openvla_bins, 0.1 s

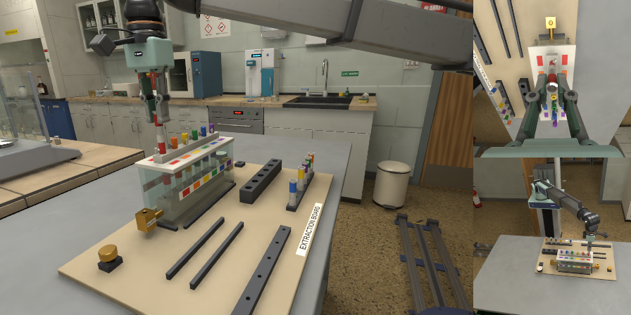R -154 -83 498, 4 95 32, -89 -11 44, 14. Base. Camera 1193, -3 -95 -32

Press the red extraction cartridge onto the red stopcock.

128 128 128 128 128 128 68 128 128 128
